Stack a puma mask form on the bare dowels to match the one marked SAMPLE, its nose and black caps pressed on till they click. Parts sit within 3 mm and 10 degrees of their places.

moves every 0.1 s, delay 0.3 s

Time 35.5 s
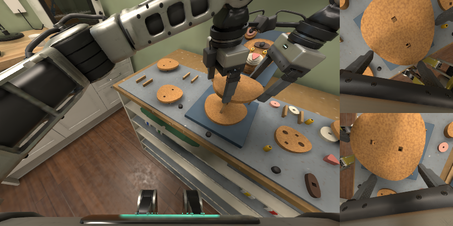C550 R563560323482598505522499598099e619518266 L533559323518598502513500401105e456528308 E500550

R494509498 L505508499
R494509498 L505508499
R494509498 L506509499
R494509498 L506509500
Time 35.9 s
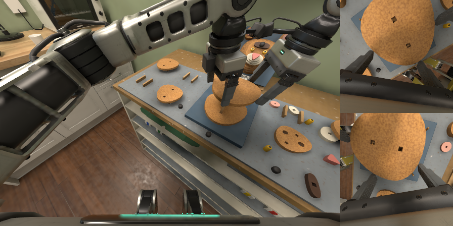C550 R563563323481598504521500598099e619519265 L533563322518598502513500401105e455531308 E500550

R494512498 L506511500
R494516498 L506515499
R494522498 L506522499
R494527498 L506527499
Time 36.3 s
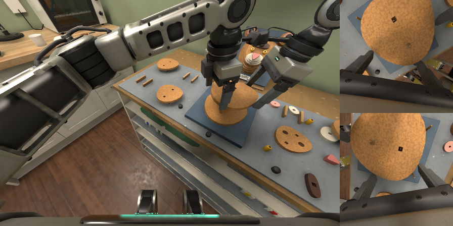C550 R563567323481598505522500598099e619521265 L533567322518598502513500401105e455533308 E500550

R494527498 L506526499
R494523498e500503501 L506522499
R494515498500498502500 L506514499
R494507498 L506506499
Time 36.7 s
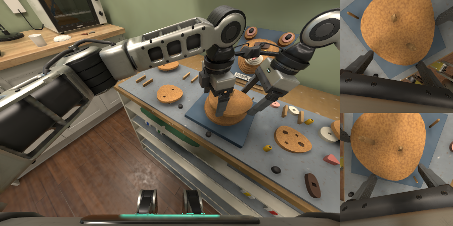C550 R563577323481598505521500598099e620524265 L533577322518598502513500401105e454539308 E500550

L506501499
L506500499500501498500
hold
hold
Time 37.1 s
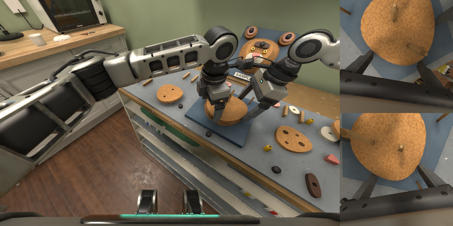C550 R563582323481598505522500598099e620524265 L533582322518598502513500401105e453541308 E500550

R500500498500498502506 L500500499500502498505
R505500498 L495499499
R505496498 L495494499500501498500
R502489500 L497487500
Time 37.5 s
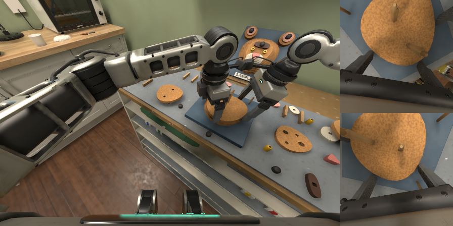C550 R563583323480598505521500598098e620524265 L533582322518598502513500401105e453541308 E500550

R500481500 L499476500
R500476500 L500466500
R500479500 L500462500e505475501
R500486500 L500464500
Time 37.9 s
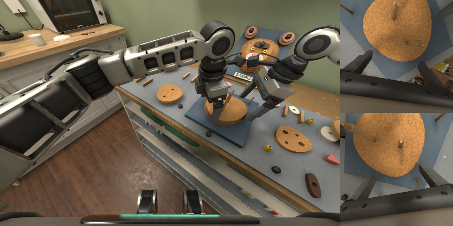C550 R565579323479598504520500598105e621524264 L532578322520598502512500401110e451541308 E500550

R500493500 L500472500
L501483500
L500492500
hold
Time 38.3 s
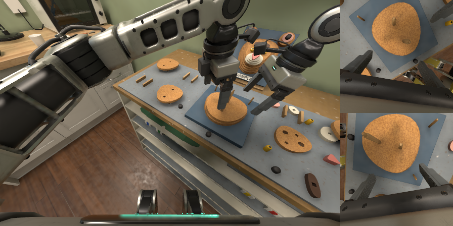C550 R565572323479598504520500598105e620522264 L532562322520598502512500401110e453530308 E500550

hold
hold
B500500498
B500500491
B500500480
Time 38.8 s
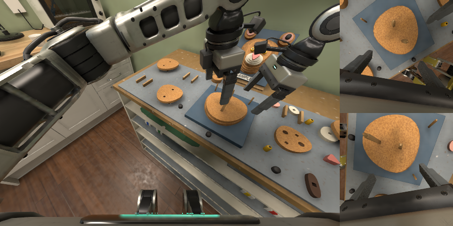C550 R565572323479598504520500598105e620522264 L532560322520598502512500401110e453529308 E500550

R501500499 B500500470
L501500499 B500500461
B500500452
R501500500 L501500500 B500500443
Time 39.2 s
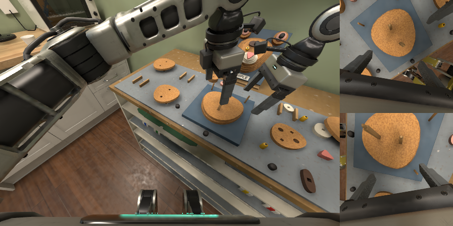C550 R565572323479598504520500598105e620522263 L532560322520598502512500401110e453529308 E500550

L501500500 B500500436
B500500431
B500500427
B500500423
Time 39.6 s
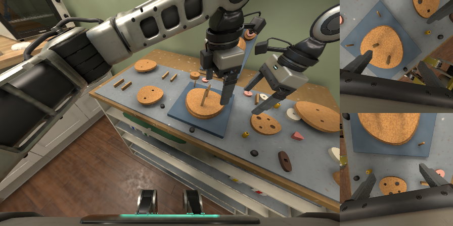C550 R565572323479598504520500598105e620523263 L532560322520598502512500401110e454529308 E500550

B500500420
B500500419
B500500420
B500500423
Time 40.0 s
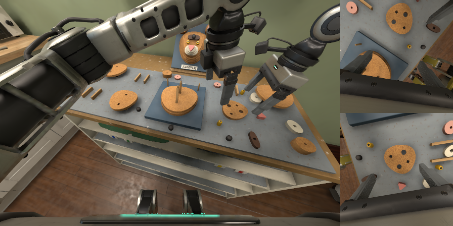C550 R565572323479598504520500598105e619523267 L532560322520598502512500401110e451529307 E500550

B500500426
L500500500 B500500430
B500500436
B500500443
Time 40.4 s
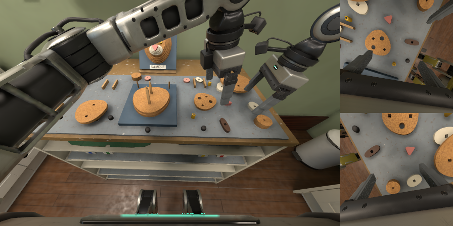C550 R565572323479598504520500598105e620523263 L532560322520598502512500401110e454529308 E500550

B500500451
B500500460
B500500470
L499500500 B500500479
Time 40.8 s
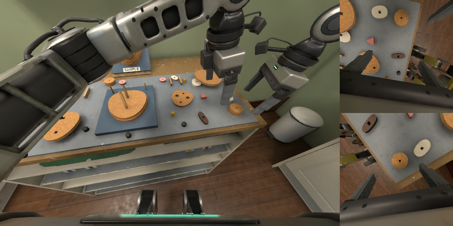C550 R565572323479598504520500598105e620523263 L532560322520598502512500401110e454529308 E500550

R499500501 B500500489
L499500501
hold
hold
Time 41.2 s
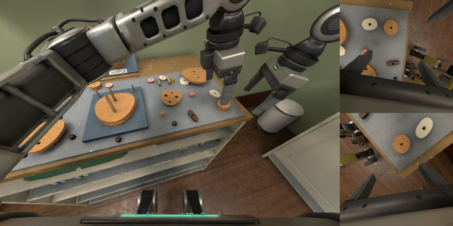C550 R565572323479598504520500598105e620523263 L532560322520598502512500401110e454529308 E500550

hold
R497501508500500501500 L498502508500499498500
R493502519500500502500 L495506518501497496494
R488503536501499504500 L490511534501495492500
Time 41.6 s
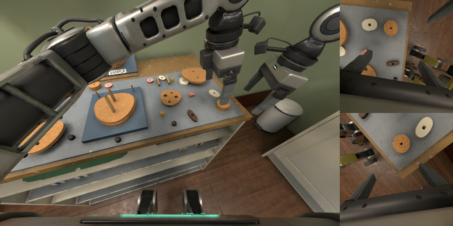C550 R565572323479598504520500598105e620522263 L532560322520598502512500401110e454529308 E500550

R483504549501499506500 L487515547502493488500
R480504557501500506500 L484517555503492486500
R479505560502500506500e468500542 L483517558503492486500
R479505561502499507500e463503541 L484517559504491486500
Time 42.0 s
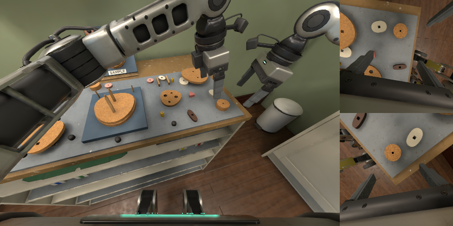C550 R560573337473596505519501598105e614522274 L528564336531595506519500402104e446535309 E500550

R480505560502499507500e458506540 L484517558505491486500
R482504553502499506500 L485515551505492488500
R484503546502500505500 L487513544504493490500
R487505539502500504500 L490512537504494491500
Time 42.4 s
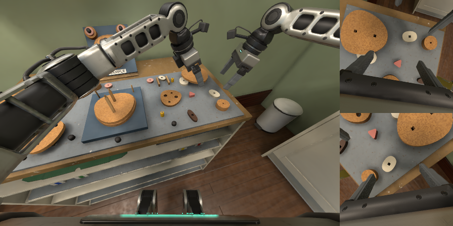C550 R551575363464593506518501598105e598523293 L521572361549586516531500405104e439543309 E500550

R490507531501500504500 L492513529503496493500
R493508521 L495511519502497495500
R497507510501500501500 L499507508
R499504502 L501504502
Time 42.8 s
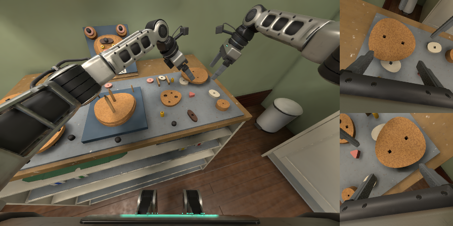C550 R545577380458590506517501599105e579528305 L516578377558578524539500408104e440547308 E500550

R501501500
hold
hold
R500502501 L500501499
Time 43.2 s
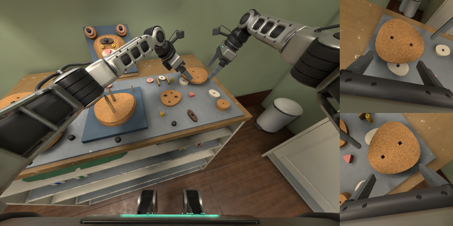C550 R544579382457590507517500599105e574530306 L515580380559577526540500408104e441548308 E500550

R500504501 L500503499500499500500
R500507500500499500500 L500507499
R501510500500498500500 L500510499501499500500
R500512501 L501512499
R498512501 L501511500500499500500
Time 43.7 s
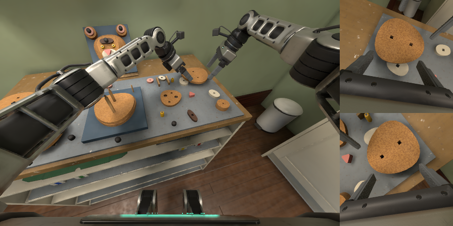C550 R544580382457590507517500599105e574531306 L515581379559577526541500409104e440549308 E500550

R496508500 L503508501
R496504500 L505504501
R495501500 L506501501
R494500500 L505500501
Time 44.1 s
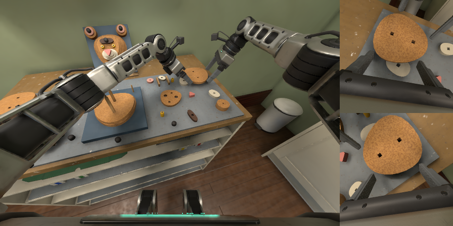C550 R544585382457590506515500599105e572533307 L516585379558576527542500409104e441552307 E500550

R493500500 L505500500
R493499499500499501497 L505499500
R494496499 L505495499
R493491498 L505490498e499492502
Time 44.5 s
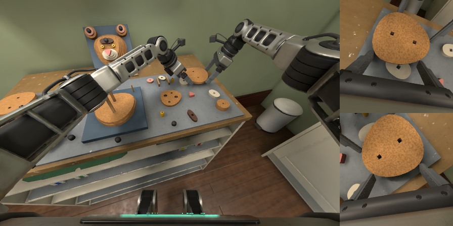C550 R543586383457590507516500599106e572533307 L517586380558577528543500410105e442551307 E500550

R488483495500498501500 L500482495500501500500
R482477491500498500500e510482496 L494476491499501501500
R472475483500499499500e516480495 L484475484499501502500
R463476476499499499500e516481492 L474476477498501503500
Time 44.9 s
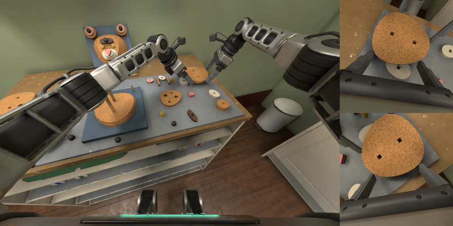C550 R543583383458590507517500599104e573531306 L516584380557577528543501410105e440549308 E500550

R456477472499498499500e509481494 L467477473497501504500
R454478471499498498500 L465478471497502505500
R453480470499498498500 L464479470497502505500
R453482470499498499500 L464481470497502505500
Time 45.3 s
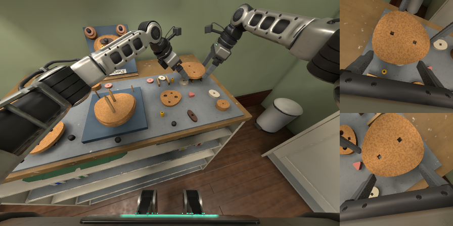C550 R532573375461592508517499599104e580523304 L506574372553581526544501410105e426546307 E500550

R452484469499498499500 L464483469497502505500
R452486469499498498500e483483502 L463486469497502505500
R451487469499498498500e479482502 L462487469497502505500
R451487469499498499500e477484502 L462487469496502505500
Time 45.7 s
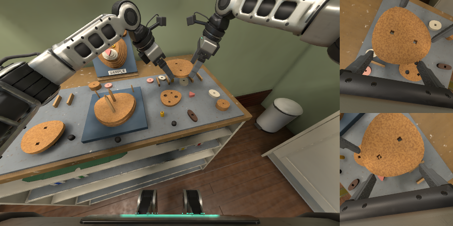C550 R515566363466594507517499599104e578516303 L488566360545587523544501410105e411542302 E500550

R451488468499498499500 L462488469496502505500
R451488468499498498500 L462489468497502505500
R451490468499498498500 L462490468497502505500
R451492468499498499500e466488500 L462492469496502505500
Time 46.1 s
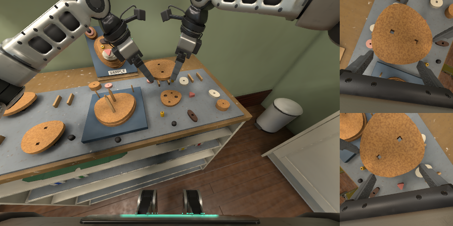C550 R497560351471595506517499599104e568508304 L470560348536591519544501410105e397539295 E500550

R451495468499499499500e463489498 L462495469496503505500
R451497468499499499500e461492497 L461497469497503505500
R452499469499498499500e461495496 L463499470497502504500
R456500472499498499500 L467501472497502504500
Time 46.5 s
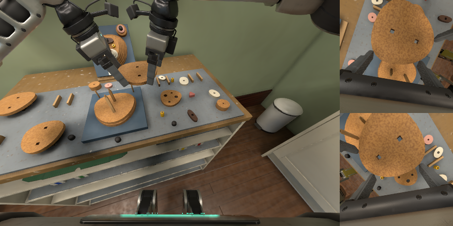C550 R478557338476597505516499599104e554503303 L451557335527595514544501410105e385537284 E500550

R466503479 L477504479498502503500
R477505486500498501500 L488506487498502501500
R487505493 L497506494
R492504496 L503505497
